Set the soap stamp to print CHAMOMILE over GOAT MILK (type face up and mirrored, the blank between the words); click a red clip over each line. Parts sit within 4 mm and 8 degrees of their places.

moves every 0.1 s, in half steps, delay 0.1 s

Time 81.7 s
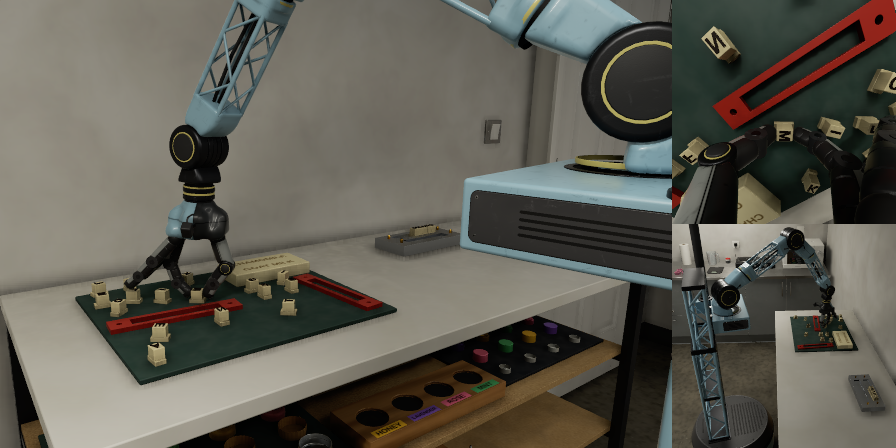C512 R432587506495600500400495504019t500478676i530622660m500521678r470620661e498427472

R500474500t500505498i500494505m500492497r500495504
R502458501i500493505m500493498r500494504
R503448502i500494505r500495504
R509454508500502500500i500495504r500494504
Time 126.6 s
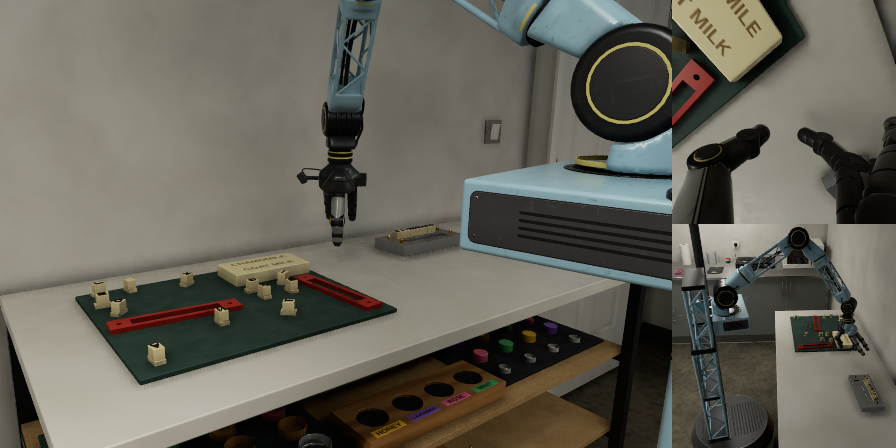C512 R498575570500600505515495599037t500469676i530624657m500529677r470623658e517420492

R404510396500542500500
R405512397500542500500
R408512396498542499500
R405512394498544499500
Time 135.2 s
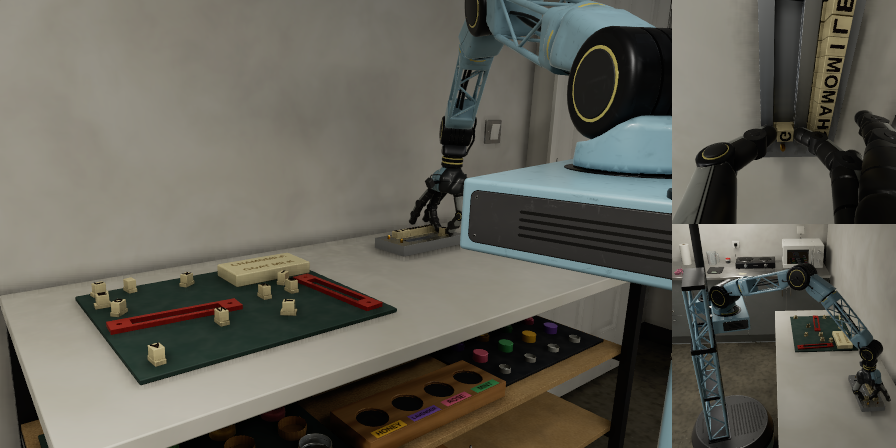C512 R581583637495600506439492579022t500478675i530600674m500523678r470601674e581447539

Rt500494501
R500502500m500503500
R500494500t500495501
R500482500
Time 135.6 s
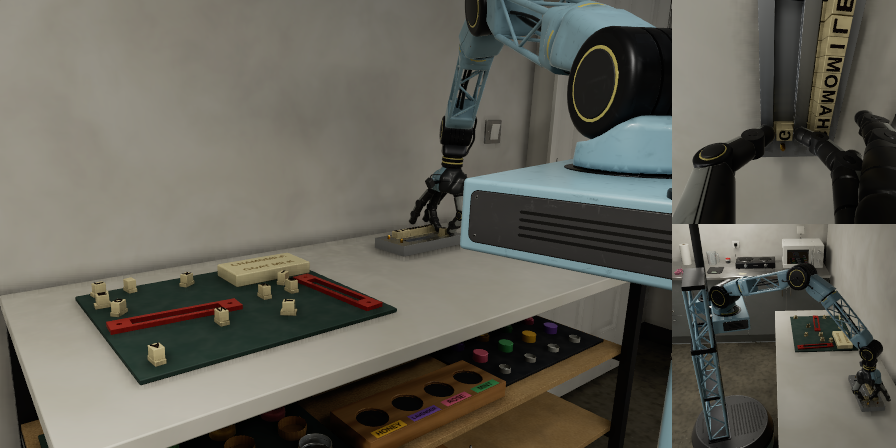C512 R581583637495600506439492579026t500475675i530600674m500524678r470601674e581447538

R500468500t500499501
R499462497t500501500i500512493m500499500r500512493
R489470491t500502500i500518489r500516490
R478480483499502502500i500519488r500518487
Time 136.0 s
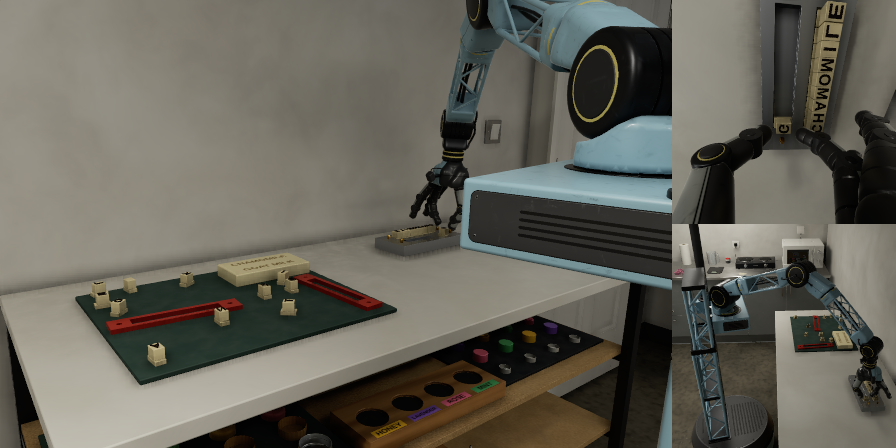C512 R581577636495600506439492579030t500472676i530606670m500525678r470607670e580442536

R454488465499506502500i500513490
R434492447498508499500i500507494r500508493
R411494432499510497500i500504496r500505496
R397498420498514499500i500503498e422452458
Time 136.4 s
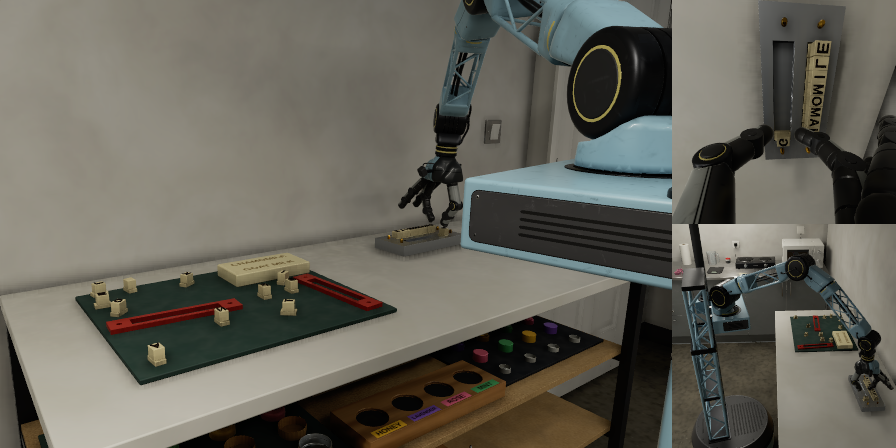C512 R570574628495600506443492582028t500474676i530622659m500525678r470622659e572433531

R392500414500514500500r500501499e418454453
R390498413500514500500
R392498414498514499500r500501499
R392500414498514499500
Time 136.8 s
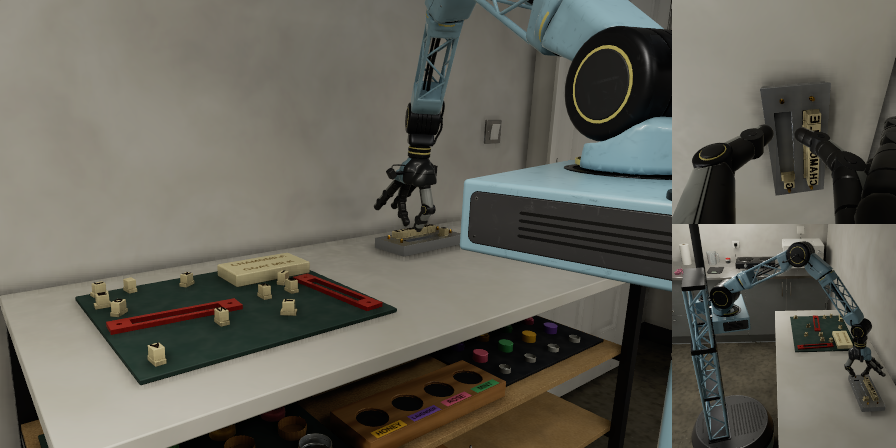C512 R548574610496600507452492587028t500474676i530625657m500524678r470622660e556424521

R392502414498512499500
R392500414498512499500
R392498414498514499500
R390500413497514501500
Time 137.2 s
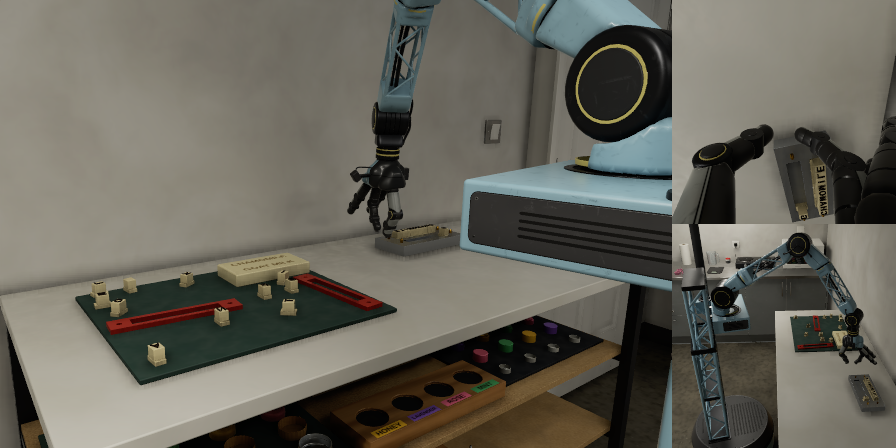C512 R526574592497600507461493592028t500474676i530625657m500524678r470623658e540419510

R390500413497514501500
R393500415498514499500
R392500414500514500500e421496431
R389502414500514500500
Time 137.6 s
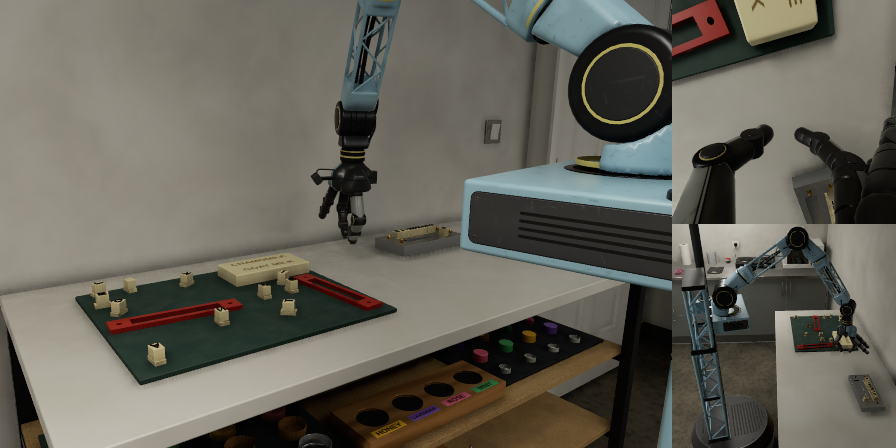C512 R503574573498600506471493595028t500474676i530625657m500524678r470624658e525417496

R392504414500512500500
R392506414498512499500
R393506415498514499500
R392506414500514500500
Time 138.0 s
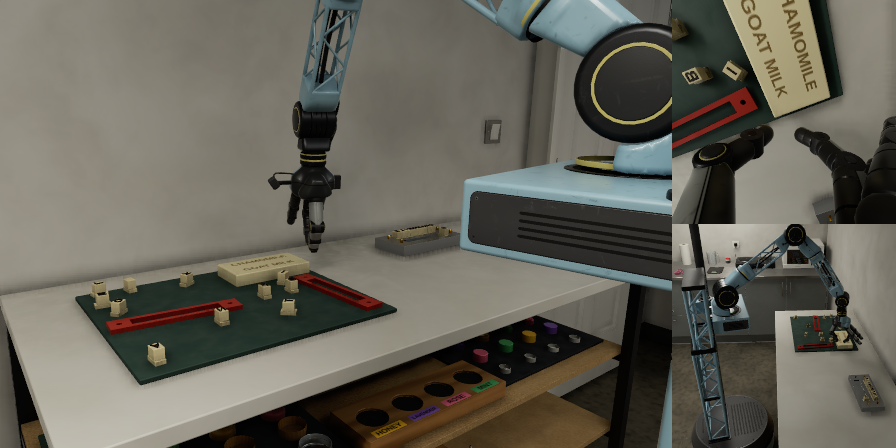C512 R481575555499600506481494598028t500474676i530625657m500524678r470624658e511418481

R393506412500514500500
R392506414500514500500
R389508414500512500500
R392508414500512500500
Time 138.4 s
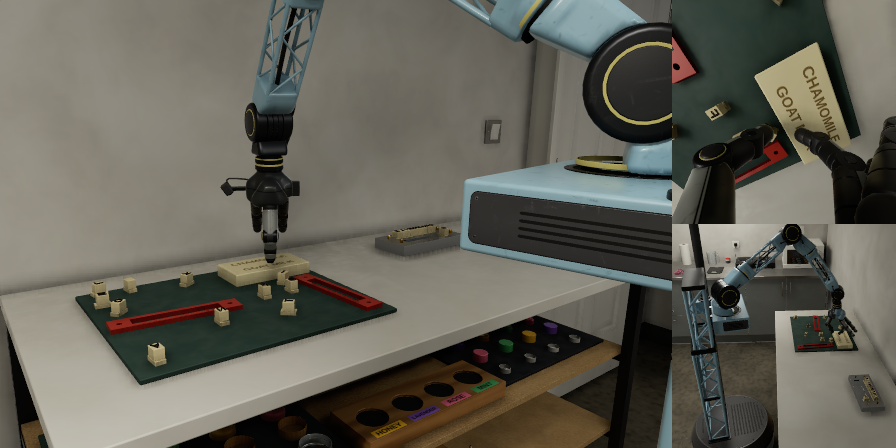C512 R458576537499600506491494599028t500474676i530625657m500524678r470624658e498422466

R392508414499514502500
R394508413499514502500e449536425
R393508415500514500500
R390508413500514500500
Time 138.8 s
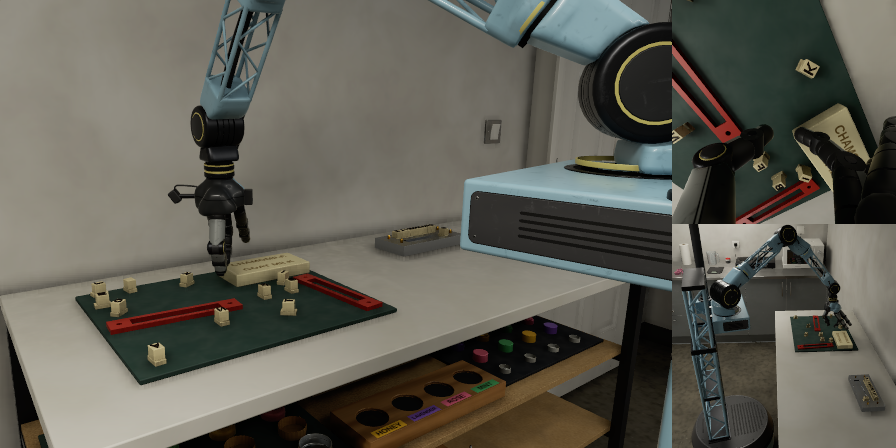C512 R436578519500600505501495600028t500474676i530625657m500524678r470624658e488429450

R392506414500512500500
R395506416500512500500
R402506420499512502500
R409504428499512502500
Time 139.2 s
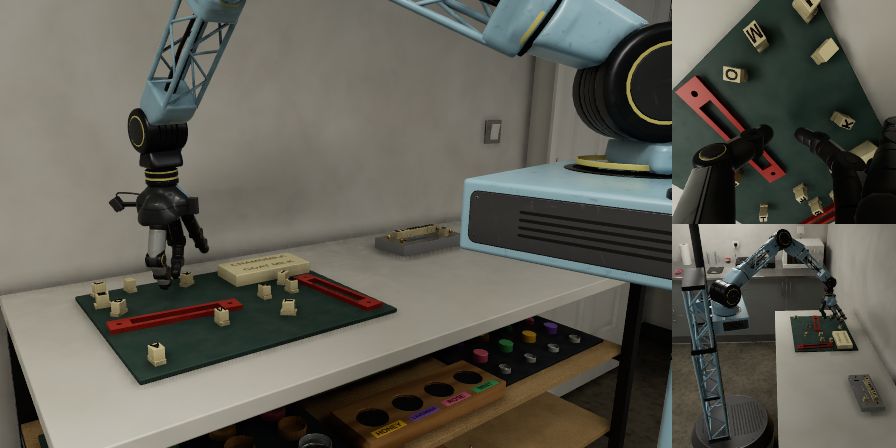C512 R414579501501600505511494599028t500474676i530625657m500524678r470624658e480439437

R429504444499510502500
R448502459499506502500
R472500477
R487500491
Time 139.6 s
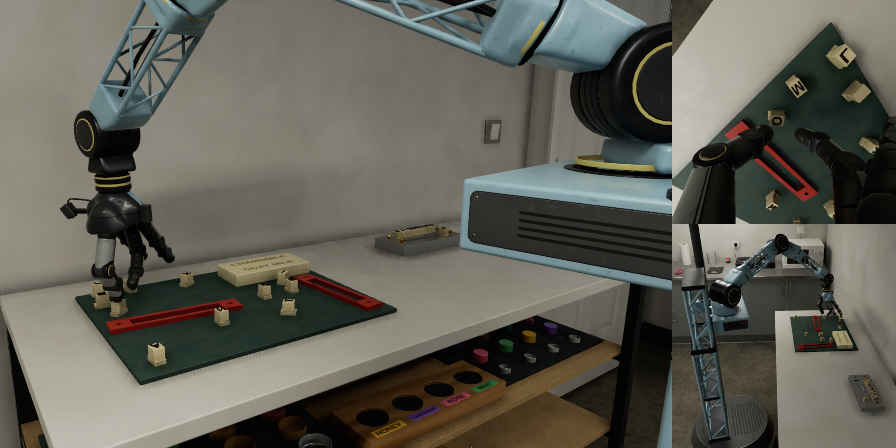C512 R400580489501600505517495598028t500474676i530625657m500524678r470624658e477445432

R497500498
R500500500500502500500
hold
R500498500
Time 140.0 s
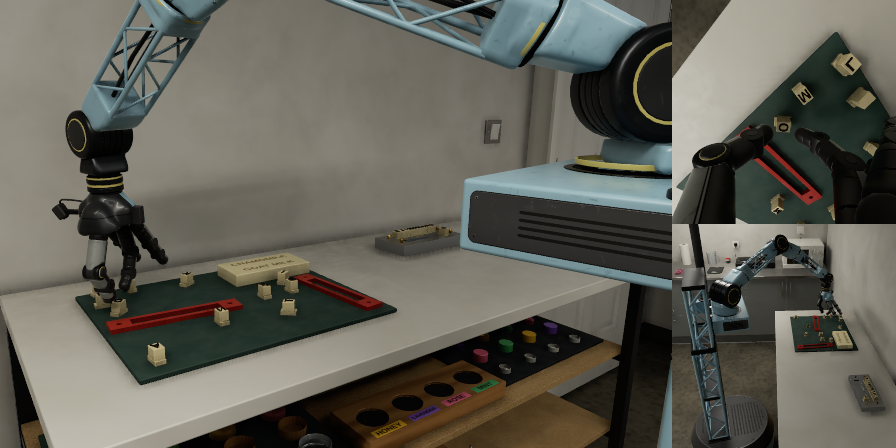C512 R399580489501600505518495598028t500474676i530625657m500524678r470624658e477446431

Rt500498500m500502500
Rt500495500m500505500
hold
hold
Rm500501500
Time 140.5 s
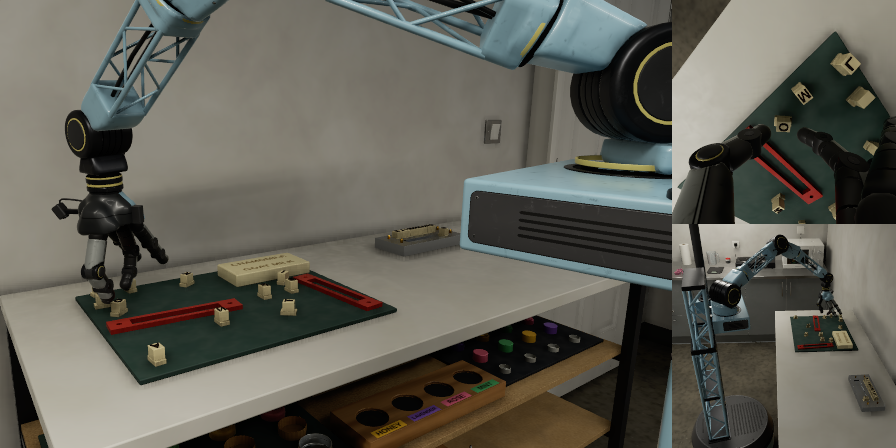C512 R399580489501600505518495598037t500469676i530625657m500529678r470624658e477446431

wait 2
R502516501502504501500t500504500m500497500r500501499
R502532504502508501500t500505500m500496500
R502536504t500505500m500496500
R501526503t500505500m500496500
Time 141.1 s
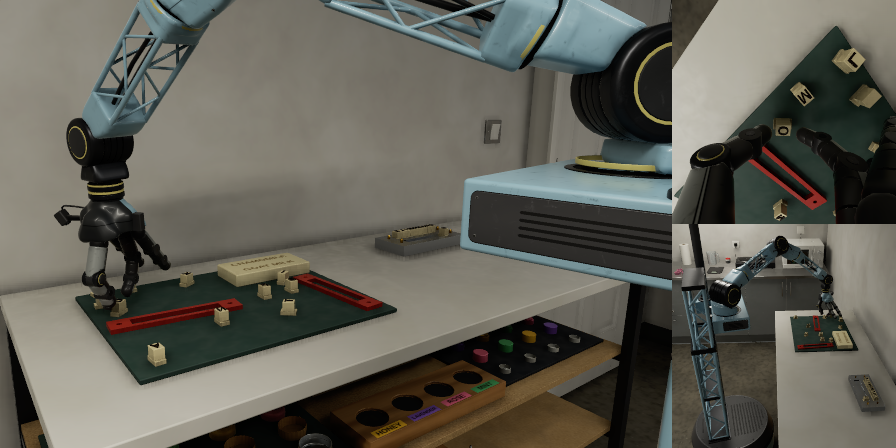C512 R399585489501600505521494598030t500473676i530625657m500526678r470623659e476449432

R502512501t500505500m500496500
Rt500505500m500496500
Rt500505500m500496500
Rt500505500m500496500
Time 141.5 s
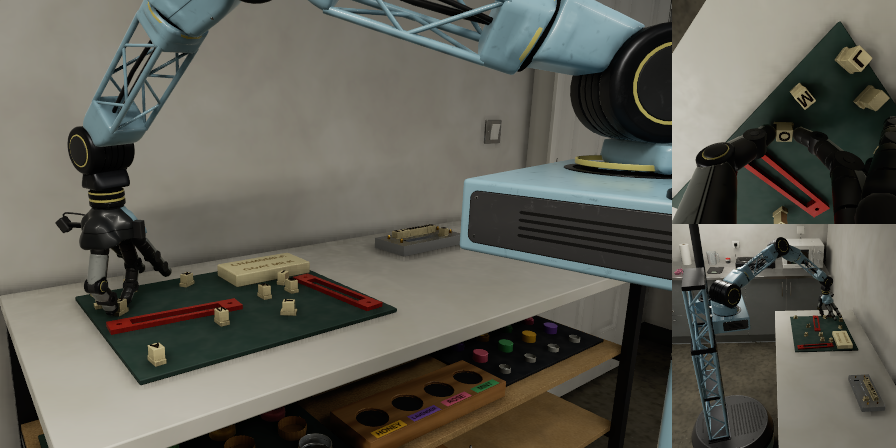C512 R400587489501600505521494598020t500478676i530625657m500522678r470623659e475450432

Rt500501500m500499500
Rt500503498i500498502m500495498r500500499
R502488501t500504498i500493506m500493497r500496503
R500474500t500506498i500492506m500492497r500494505
R500456500i500492506m500493498r500495504
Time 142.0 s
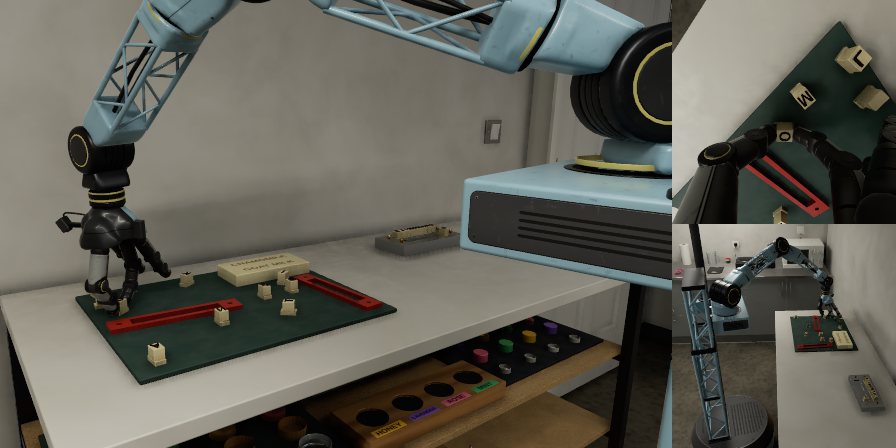C512 R400585489501600505521494598018t500479676i530620661m500520677r470617664e476448432

R502450501i500492506r500497502e509472489
R511454509i500492505r500498501e512470493
R524462518500498500500i500492505e514466504
R547474538498494499500i500492505m500492498r500502499e518462519
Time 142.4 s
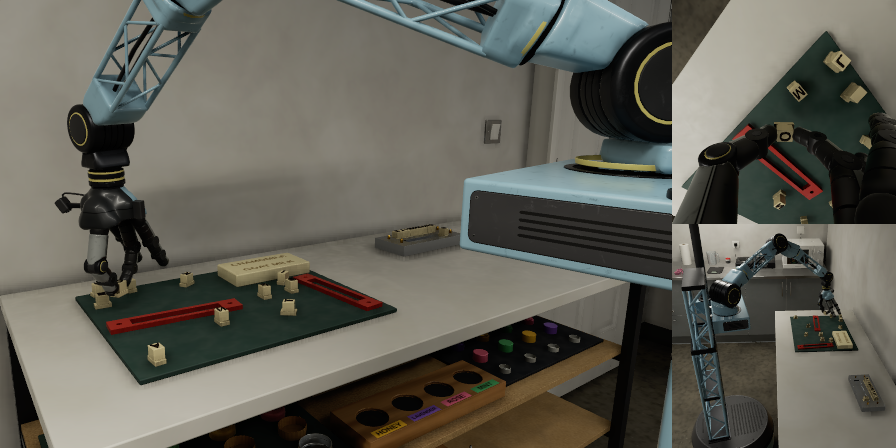C512 R401576490501600506521494598018t500480676i530610668m500521678r470608670e479442431

R568480557498490499500i500492505
R591490572498488499500
R605494584500486500500
R612498591500484500500
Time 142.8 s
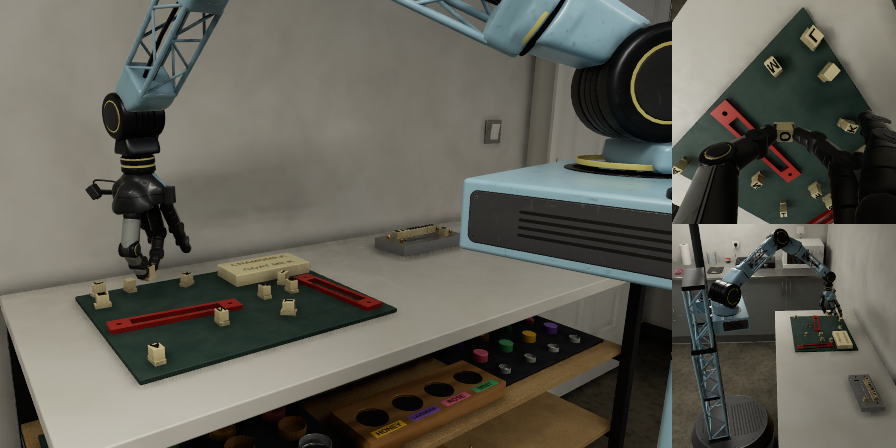C512 R416572503500600505514495599018t500480676i530601673m500521678r470609670e485431440

R612498591500484500500
R613500589499484497500
R613498589499484497500
R613500589500486500500e545472570
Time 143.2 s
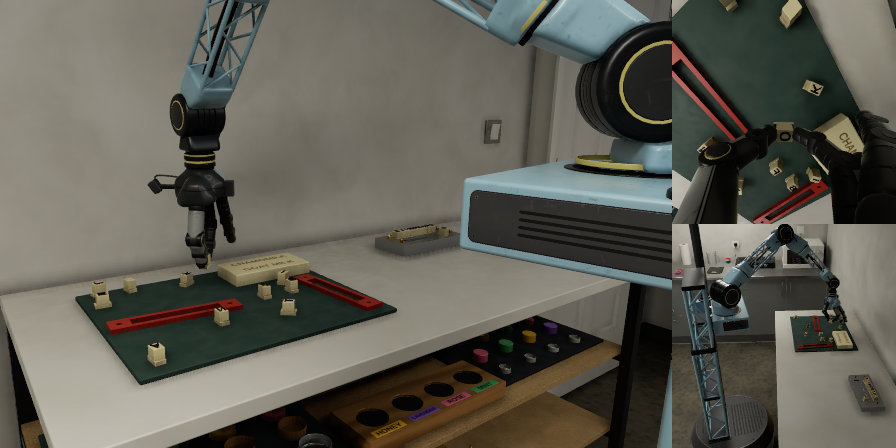C512 R439572522500600505502495600018t500480676i530601674m500521678r470609669e493423456

R612498591500486500500
R613500589500484500500
R611500590501484498500
R612500591501486498500
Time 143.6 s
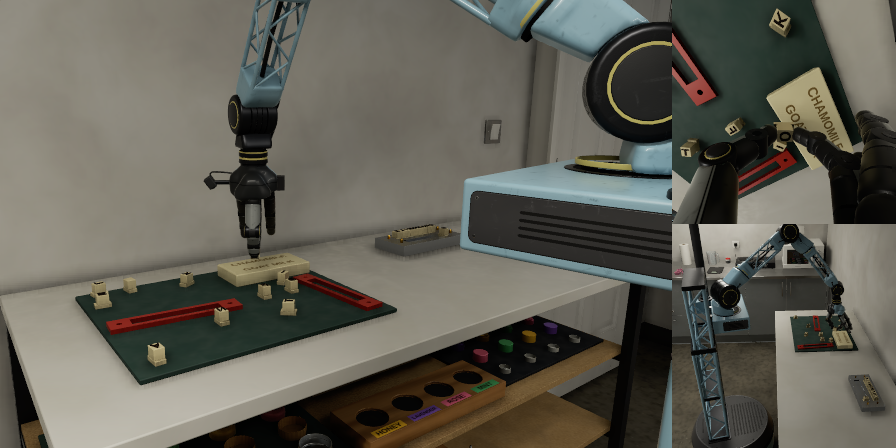C512 R463572541499600505490495599018t500480676i530601674m500521678r470609669e504419472

R612498588498486499500
R613498589498484499500
R615500591500484500500
R613502589500486500500e565500572
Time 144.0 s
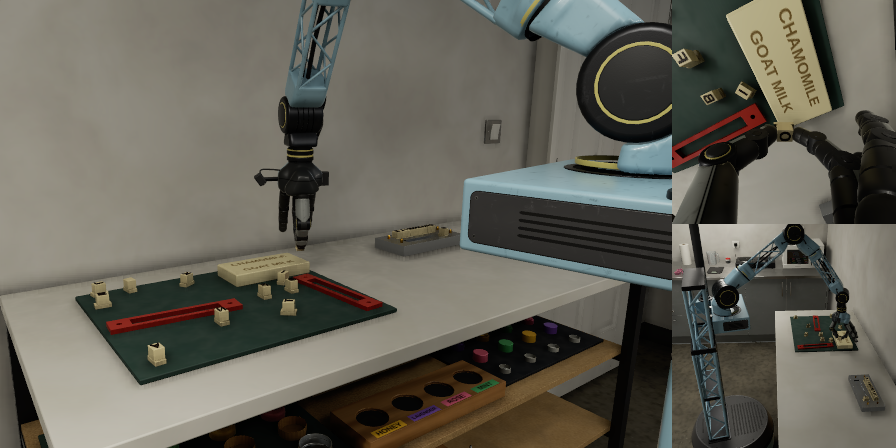C512 R486572560499600505479495598018t500480676i530601674m500521678r470609669e517417488

R612502588500486500500e566504570
R611502590500484500500e567508569
R612502591500484500500e572510569
R613502589500484500500e573514567
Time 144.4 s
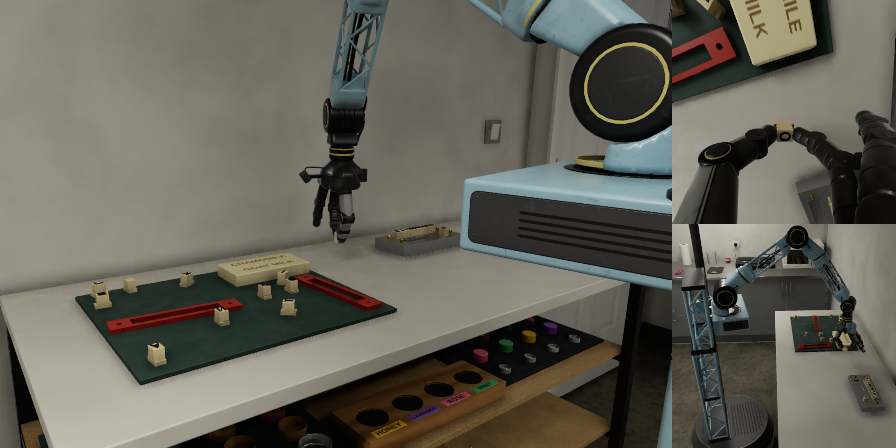C512 R509573579498600505468495595018t500480676i530601674m500521678r470609669e531418503

R613502589502486501500e573518563
R613502589502486501500
R613504589500484500500
R613502589500484500500
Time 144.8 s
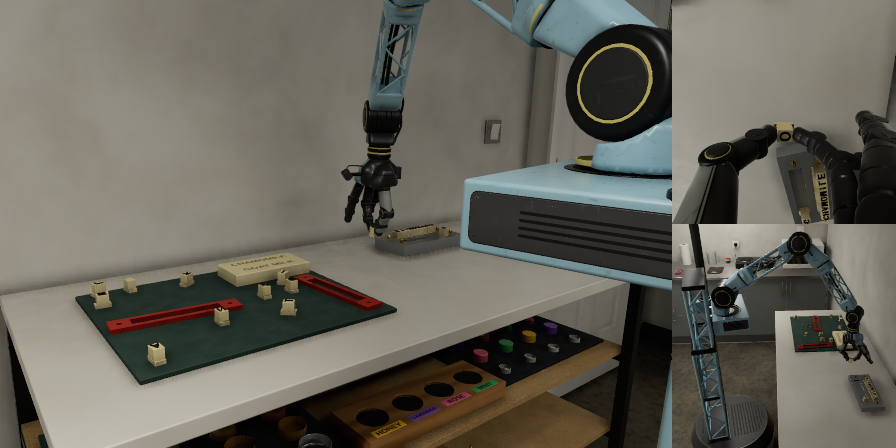C512 R532573598498600504458495590018t500480676i530601674m500521678r470609669e547423516

R613502589502486501500
R612502588502484501500
R610502587503484499500
R603502583501486498500
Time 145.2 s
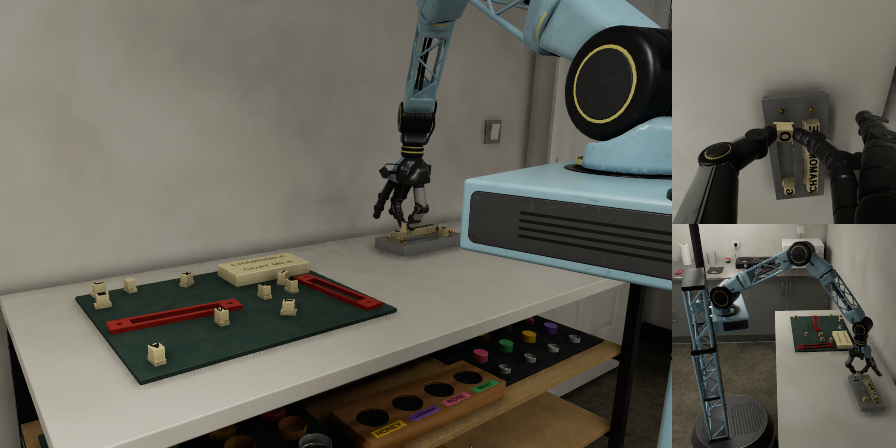C512 R555574617497600504447495585018t500480676i530601674m500521678r470609669e564431528

R593502573502488501500
R574500559502490501500
R556500542502494501500
R529500524501496498500
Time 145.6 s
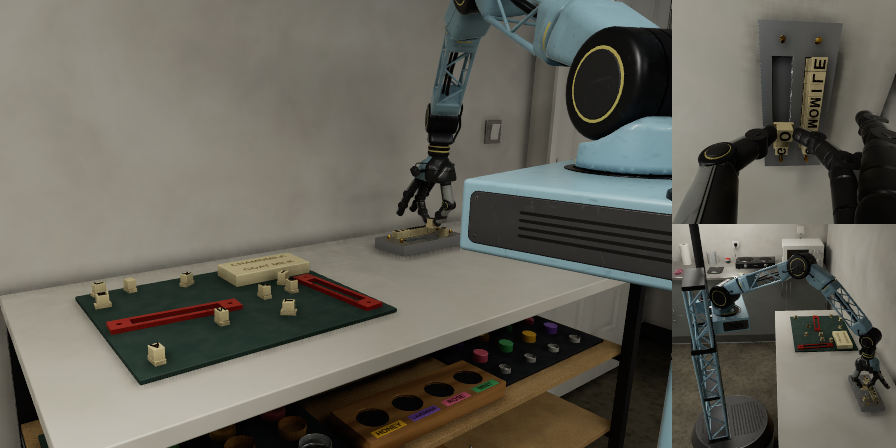C512 R573574632496600504440495580018t500480676i530601674m500521678r470609669e575440535

R512502510
R502512504
R500522500
R500524500
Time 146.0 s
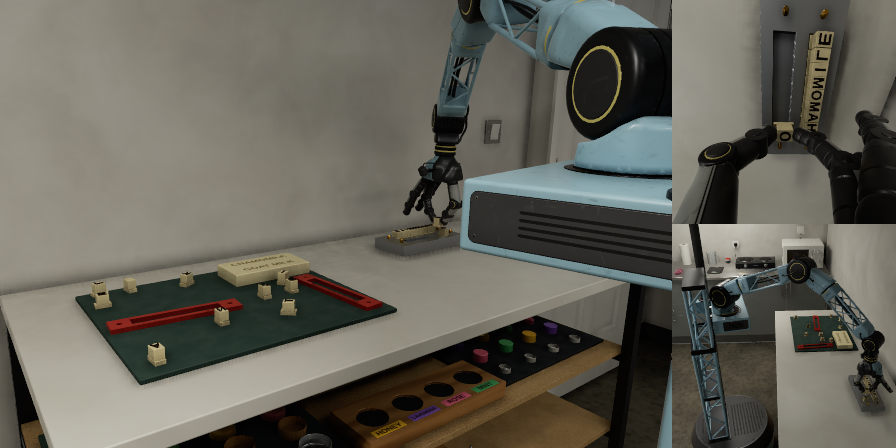C512 R576576634497600504439495579018t500480676i530601674m500521678r470609669e576442536

R500518500
Re496506502
R500502500
hold
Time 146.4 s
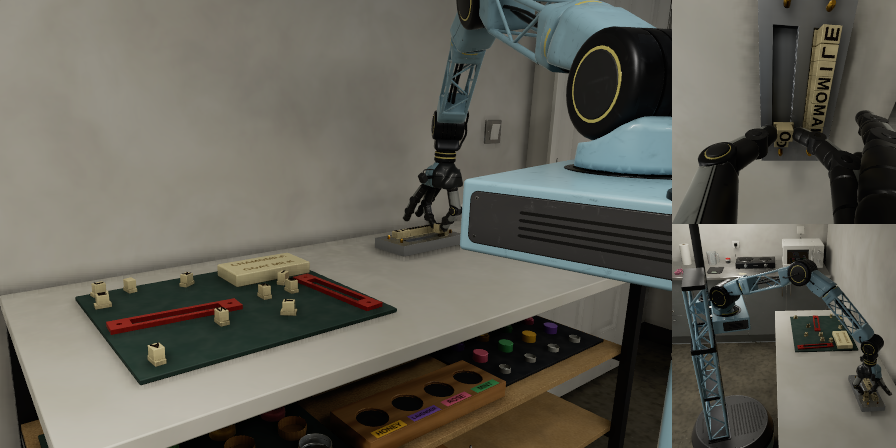C512 R576579634497600504439495579018t500480676i530601674m500521678r470609669e575444537

hold
hold
R503504495504498505500
R507506493507498507500
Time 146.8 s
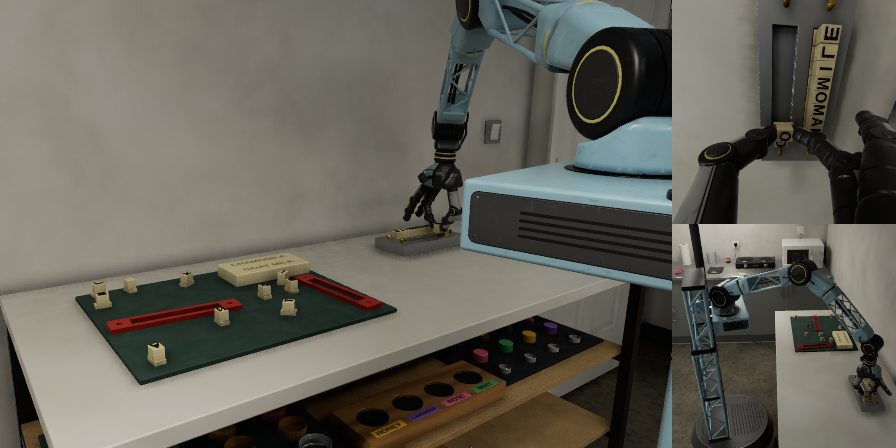C512 R576580634496600505439493579018t500480676i530601674m500521678r470609669e576443536

R509506494506498506500
R501504498
R497508501
R500508500
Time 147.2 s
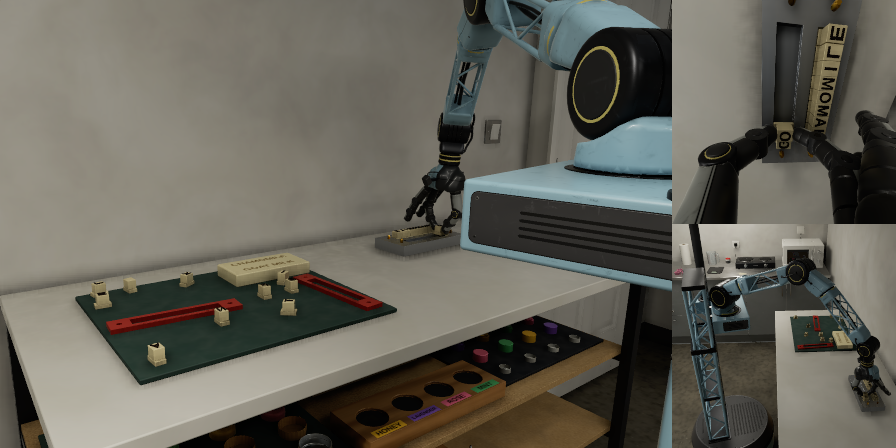C512 R576581633493599507438490578018t500480676i530601674m500521678r470609669e579442536

R503508499
R502508501
R500508500
R500506500
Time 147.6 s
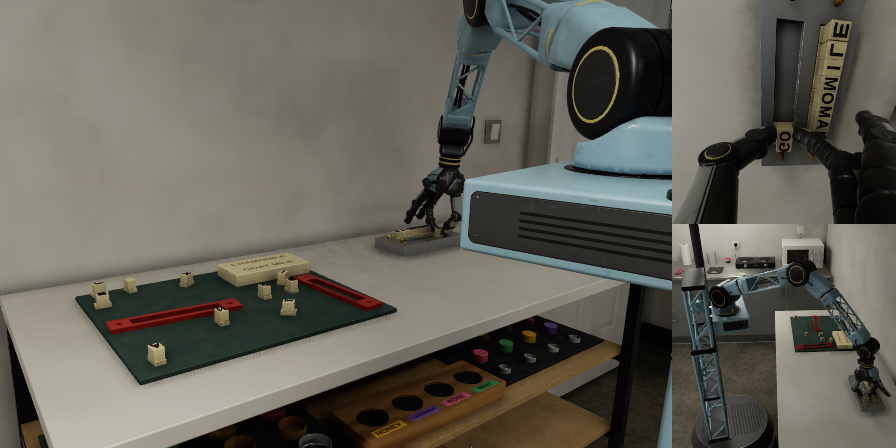C512 R577582633493599507438490578018t500480676i530601674m500521678r470609669e579443537

hold
R500506500t500504499i500499500m500492497
hold
hold
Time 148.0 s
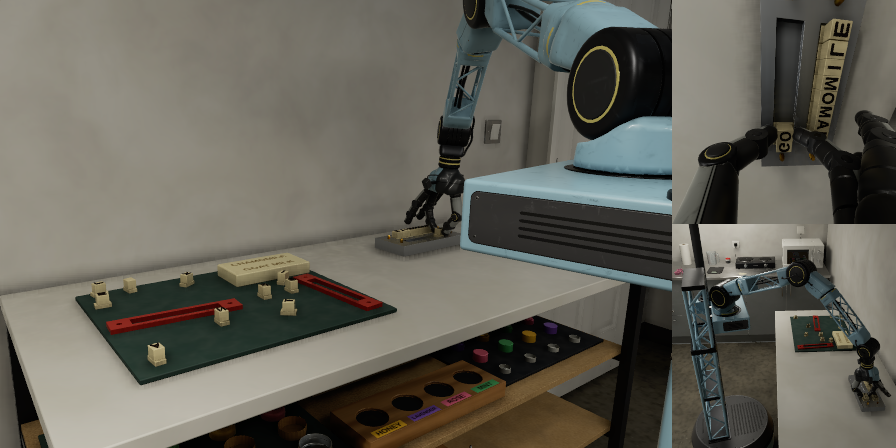C512 R577582633493600507438490578018t500480676i530600674m500521678r470609669e579444537

Rt500502500m500496499r500501499
R500504500t500499500m500500501r500501500
Rm500501500r500501500
hold
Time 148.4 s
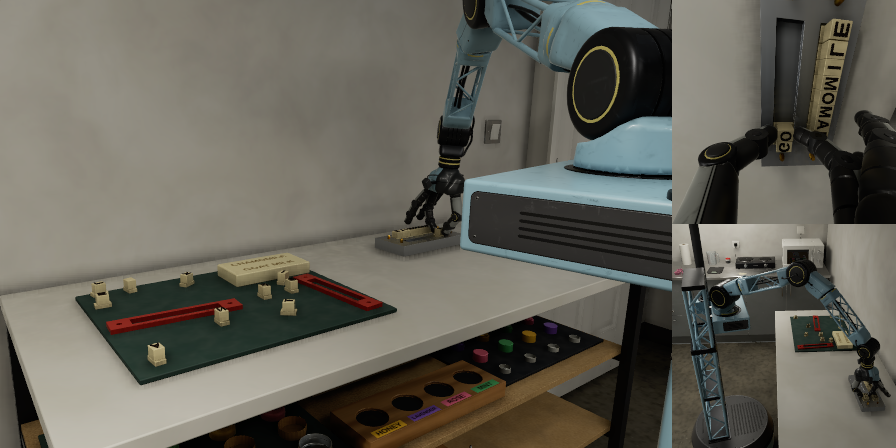C512 R577582634493600507438490578020t500480675i530600674m500523679r470609670e579444537

Rt500498500m500500499
Rm500501499
Rt500495501m500502500
Rt500495501m500502500
Rt500494501
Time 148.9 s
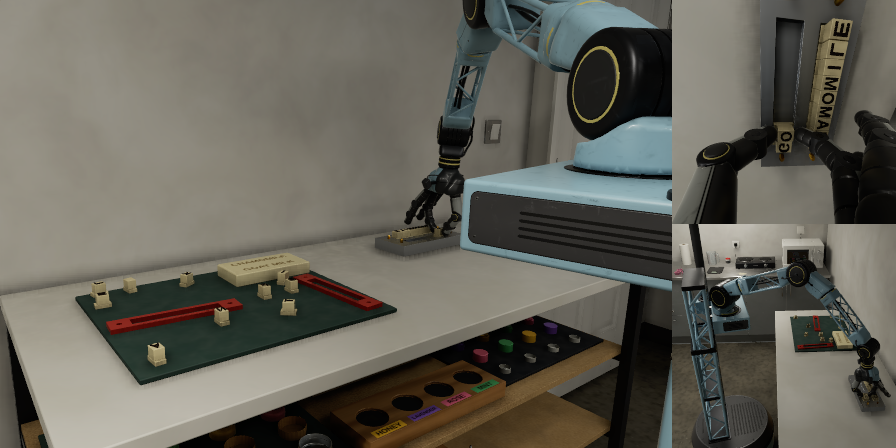C512 R577583634493600507438490578022t500479675i530600674m500524678r470608670e579444537

Rt500494501
R501498498t500494501
R501490498
R501476498t500496501
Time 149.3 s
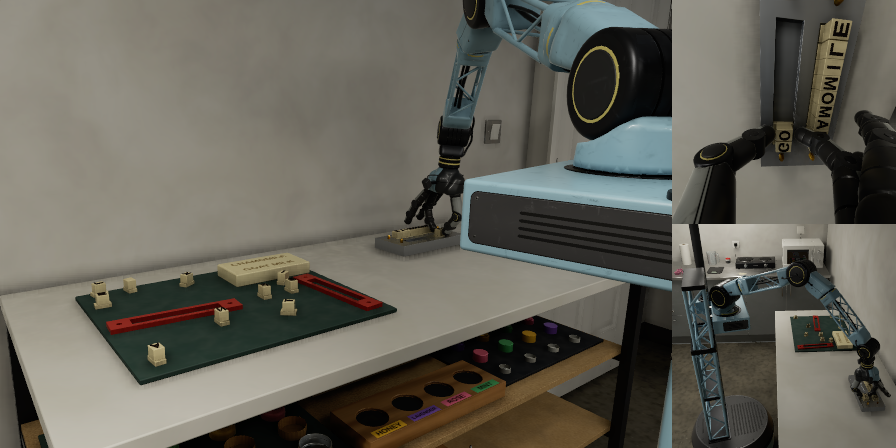C512 R577582634493600507438490578027t500474675i530600674m500525678r470608670e579443537

R500464500t500499500i500511494m500499500r500507495
R496464495500498500500t500501500i500517489
R488476485500492500500i500518488r500513490
R473484465500484500500i500513490
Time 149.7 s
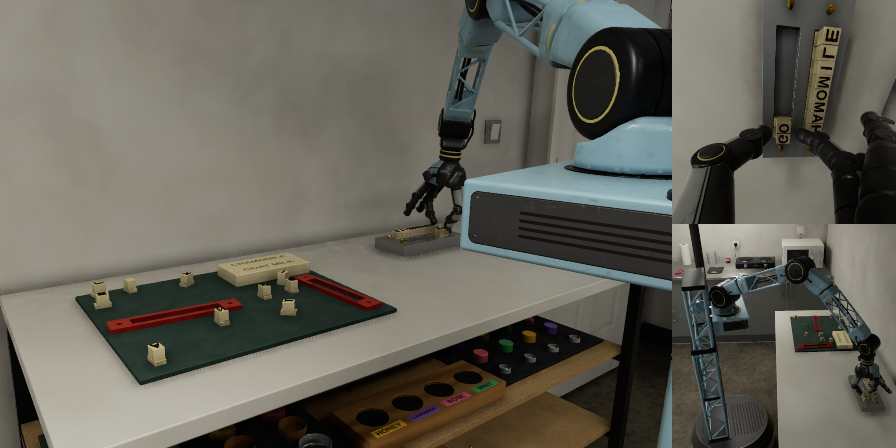C512 R577576633493599508437490577028t500473676i530612667m500524678r470614666e579438534

R457492442500472500500i500509493r500508493
R436492422500462500500
R423496403498452499500r500504496e475442465
R416498392498448499500i500501499r500504496e470442461
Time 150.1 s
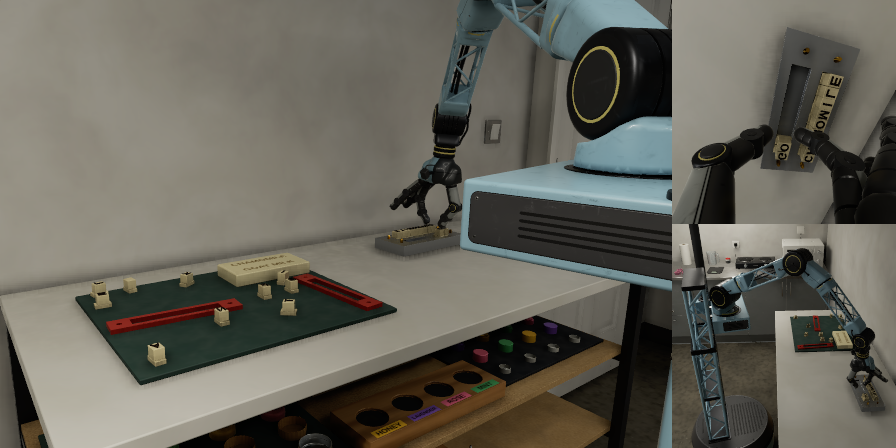C512 R566574620491599506422489562027t500473676i530624658m500524678r470621660e576427528

R412500387498446499500r500505496e475448462
R414500388498446499500i500501499r500503497
R414498388498446499500r500503497
R413498389498446499500
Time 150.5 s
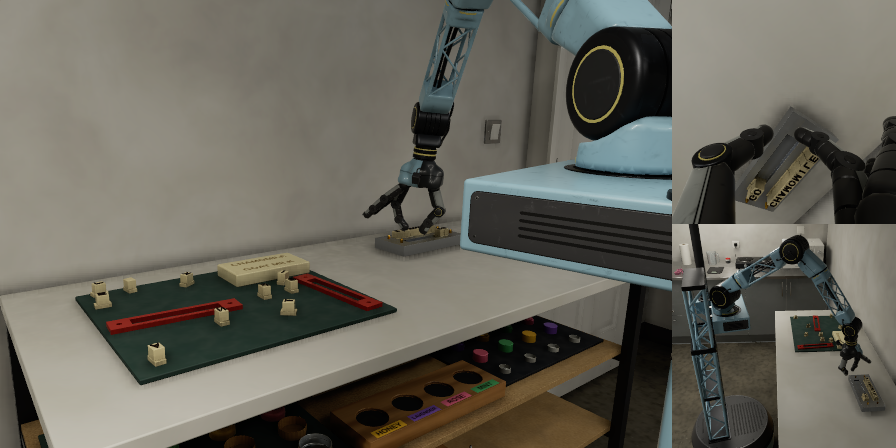C512 R549574596491600503404490527027t500473676i530624657m500524678r470623658e571416520

R413500389498446499500
R414500388497446498500
R413500389498446499500
R414500388498446499500
